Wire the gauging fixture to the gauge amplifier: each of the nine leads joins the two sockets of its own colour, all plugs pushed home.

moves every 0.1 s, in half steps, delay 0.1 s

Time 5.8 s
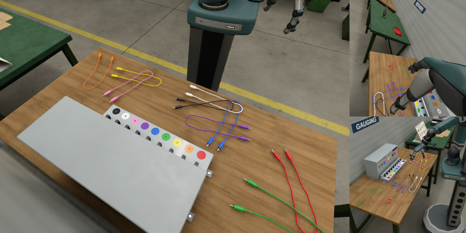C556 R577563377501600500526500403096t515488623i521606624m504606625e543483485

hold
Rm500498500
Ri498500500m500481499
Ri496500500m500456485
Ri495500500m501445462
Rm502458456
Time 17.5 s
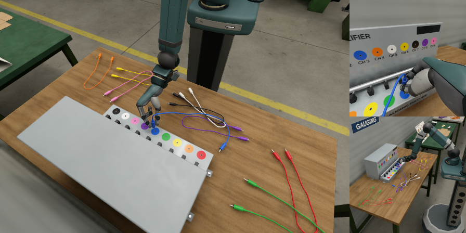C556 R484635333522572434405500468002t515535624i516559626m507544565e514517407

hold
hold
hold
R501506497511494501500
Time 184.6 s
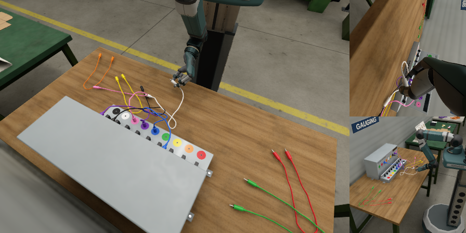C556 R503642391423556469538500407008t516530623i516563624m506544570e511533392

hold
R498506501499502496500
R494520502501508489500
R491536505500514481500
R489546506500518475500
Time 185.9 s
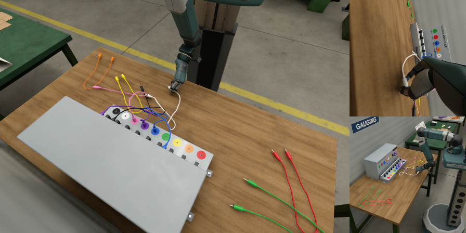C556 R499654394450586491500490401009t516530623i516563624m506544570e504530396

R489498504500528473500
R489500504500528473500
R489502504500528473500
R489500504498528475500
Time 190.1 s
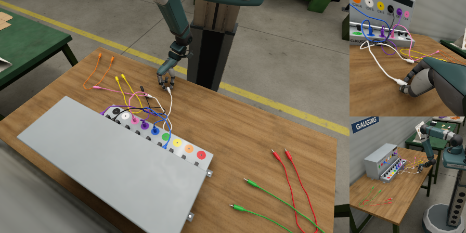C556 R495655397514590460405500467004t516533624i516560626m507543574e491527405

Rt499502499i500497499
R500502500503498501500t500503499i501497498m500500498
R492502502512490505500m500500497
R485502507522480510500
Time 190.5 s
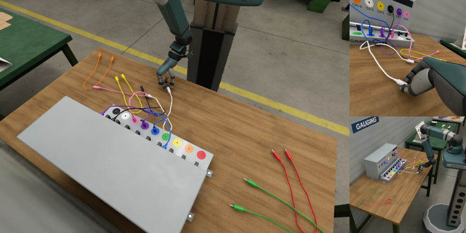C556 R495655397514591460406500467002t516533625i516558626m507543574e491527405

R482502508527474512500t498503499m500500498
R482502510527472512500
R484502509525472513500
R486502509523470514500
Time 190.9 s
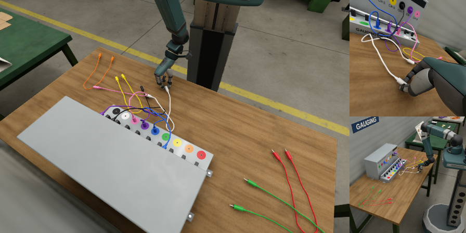C556 R491655399512597478412500453002t518534625i516558625m507544571e490521407

R487502506522468516500
R487504506520468517500
R487504506518468517500
R490504507518468517500
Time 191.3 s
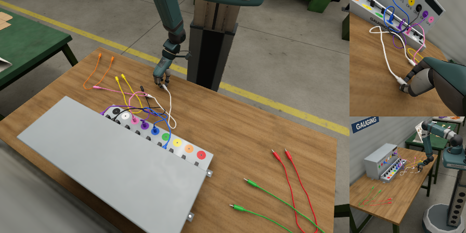C556 R489655401505600494424500435002t517534624i516558625m507544571e490518409

R492504507518468517500
R492504507516468518500
R492504507515468520500
R492506509513468521500
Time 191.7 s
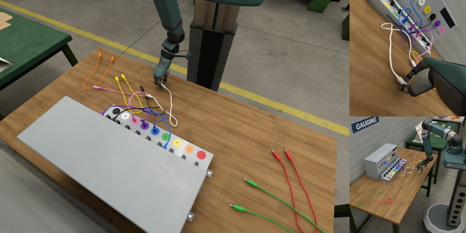C556 R487655402492600506440500420002t517534624i516558625m507544571e490517409

R494506508513470521500
R494506508512470524500
R496506508510470526500
R496508508510470526500
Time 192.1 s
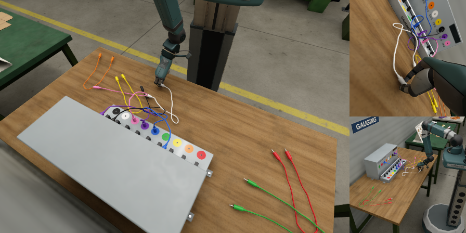C556 R485655404476596511459500409002t517534624i516559625m507544571e489518409

R496508508508472527500
R497508509509472529500
R499508509507472529500
R498508507505474530500
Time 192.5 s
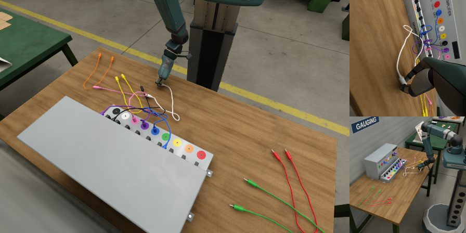C556 R483655405456589510478500403002t516535624i516559625m507544571e489523408

R498510507504476532500
R498510507504478532500
R500510506503478535500
R500510506501480535500
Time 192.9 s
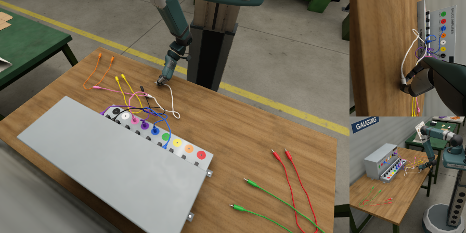C556 R482656406436577503495500400002t515535624i516559626m507544571e489532407

R502510506499482536500
R502510506500484534500
R501508504501490523500
hold
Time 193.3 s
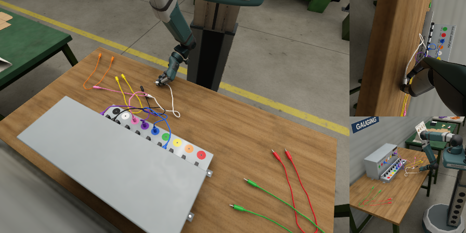C556 R482656407420559494507500400002t515535624i516560626m507544571e490545406

hold
Rt500502499i501493498
R500502500t501506498i502489497m500500498
R497492499t501511497i503484495m500500497
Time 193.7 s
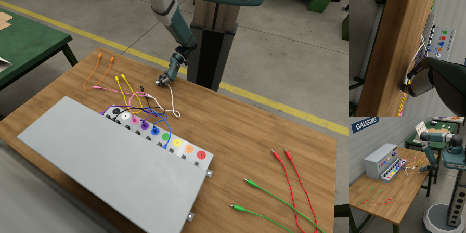C556 R482656407417556492509500400002t515535624i516560626m507544571e490547406

R496482495500500500500t501511497m500500497
R493466492t501510497i502488496m500500497
R491454490t501507498i500493498m500500497
R488446489t501506498i500495498m500500497
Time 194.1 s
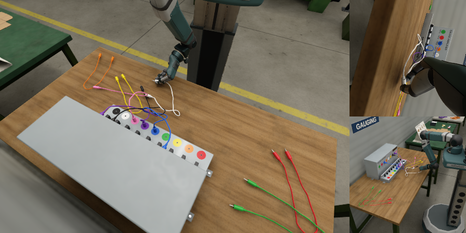C556 R481651406418556492509500400001t515534624i517557625m507544567e490543406

R487442485m500501498
R483440478
R478440469t501506499
R470442459500498500500
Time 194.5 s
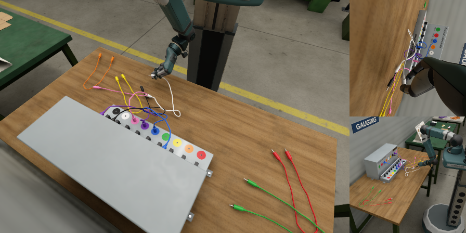C556 R478639402418556492509500400002t515534624i516558625m507545565e490529406

R463444449
R459444442497500497500
R455442437491504492500
R454442435487510485500
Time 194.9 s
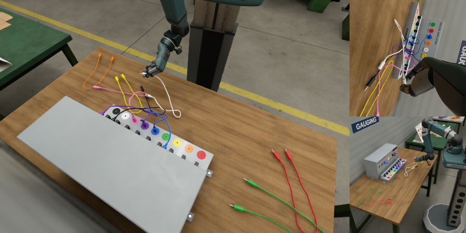C556 R470628391418557491509498400002t515534624i516558625m507545565e493511408

R454442435483512480500
R458446440480516477500
R462454445477518474500
R471468455477518474500
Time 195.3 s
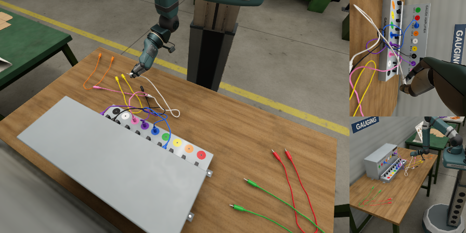C556 R461617379427567491499485401002t515534624i516558625m507545565e498495413

R477480461475518474500
R486492469475518474500
R490500476477518474500
R493504479478516476500
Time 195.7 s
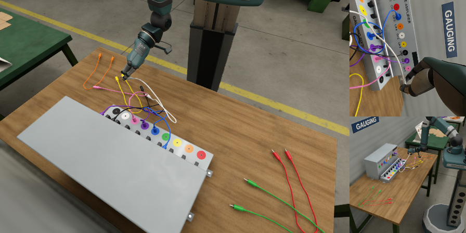C556 R457614371439578487482470406002t515534625i516558625m507545565e499491415

R494506481478516476500
R491504480477518474500t502506498m500500501
R492504482477518474500
R492506482476518476500
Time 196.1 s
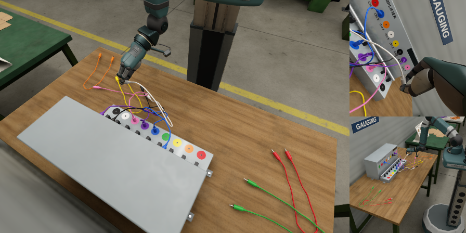C556 R456615367452586480464461415002t515534624i516558625m507545565e498492414

R494506481476518476500
R491506480477518474500
R492506482477518474500
R492506482478518476500
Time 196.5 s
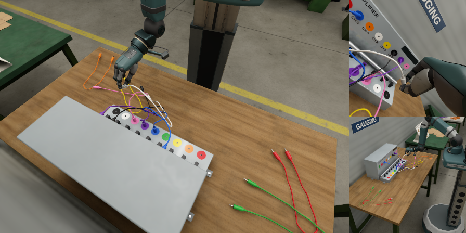C556 R455616362465589471446456428002t516534624i516558625m507545565e497495414

R492506482478516476500
R492506482477518474500
R494506481475518474500
R494508481475518474500
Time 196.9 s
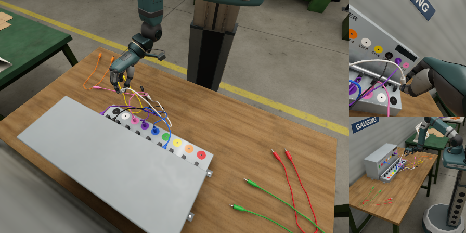C556 R454618358478589460430457444002t516534624i516558625m507545565e496497413

R492508482478516476500
R492508482478516476500
R493510483478516476500
R495516485477518474500
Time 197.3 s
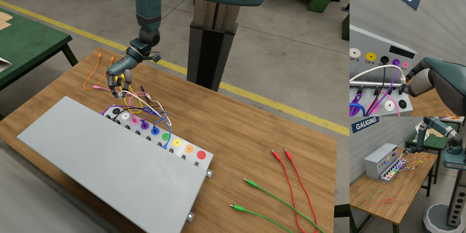C556 R453619354488584447417462460002t516534624i516558625m507545565e495501411

R494524489477518474500
R496538493478518476500
R497550497478516476500
R497556499481514479500
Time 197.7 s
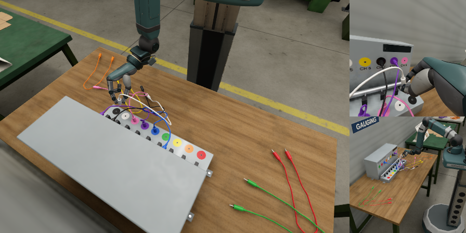C556 R452625351495576435407473476002t516534624i516558625m507545565e494507409

R499556503484512484500
R499546504488508489500
R499532503494504494500t500506498
R498516501
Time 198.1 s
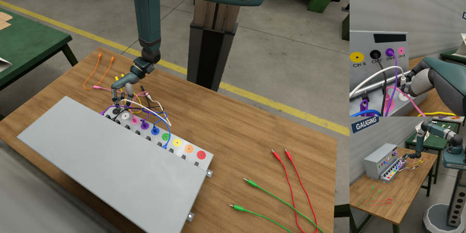C556 R452635351498569428403482486002t516534624i516558625m507545565e491519407

hold
R500502500500500500500
R500500500
hold
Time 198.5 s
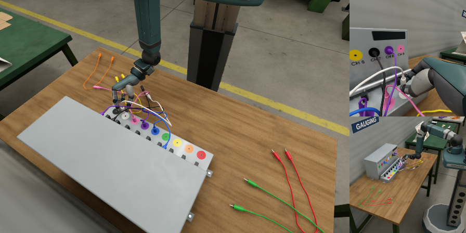C556 R452637351498569427403482486002t515534624i516558625m507545565e491521407

hold
R496512499503504489500
R493522498506506479500
R496522499505506484500
R498514501504502492500
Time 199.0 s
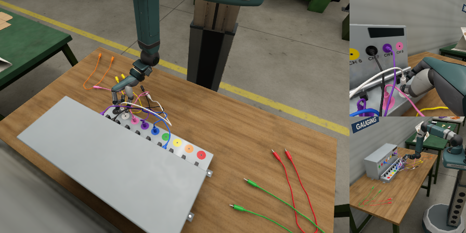C556 R452639350501570429401490488002t515534624i516558625m507545565e491521407

R500510500
R500508500
hold
hold
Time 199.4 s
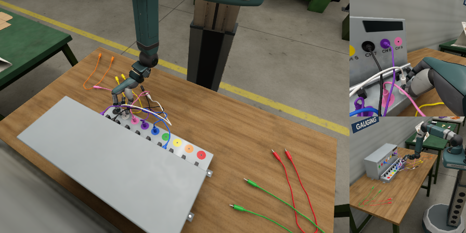C556 R452641350503571430401493489002t515534624i516558625m507545565e491522407

Ri501493498
Rt501508498i501492498m500500499
Rt501510497i502490497
R500506500t501513496i502487495m500500498
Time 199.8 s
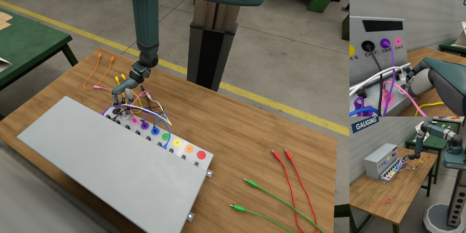C556 R452641350503571430401493489002t515534624i516557625m507545565e491522407

R500508500t501514496i502486495
hold
hold
R500508500t502517494i503484493
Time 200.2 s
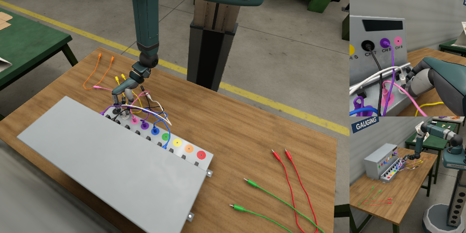C556 R452642350503571430401493489002t515534624i516556625m507545564e491523407

Rt502518494i503483493m500500499
R503512501
R503516501
hold
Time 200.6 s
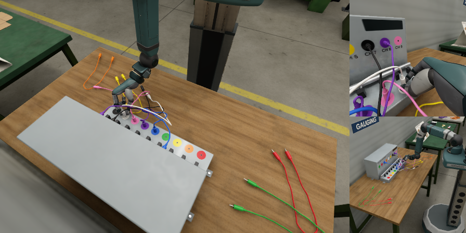C556 R452642350503571430401493489001t516534624i517556625m507545563e491523407

hold
hold
R499500498506498500500t501517494i502485494m500500501
R499494498512496498500t500510497i500493497m499499505
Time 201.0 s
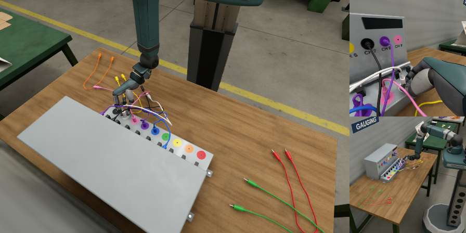C556 R452643351503571429401493489001t516534624i517556625m507545563e490524406

R499492496516494499500t499502500i499501500m499499510
R499490496516492499500t500499500i499504500m500500507
R499488496515492500500m500500503
R499488496515494500500i500503500m500500502
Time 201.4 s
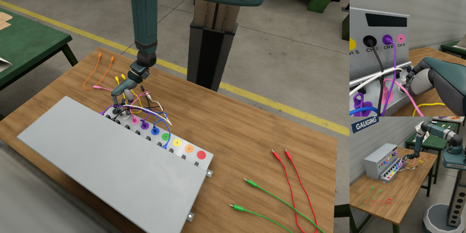C556 R452642350506577437401495484003t514533624i516559625m506543571e491520407

R499488496514492498500t501500500i500501500m500500502
R499490496514492498500m500500502
R498490494514492498500m500500502
R499490496514492498500t501501500
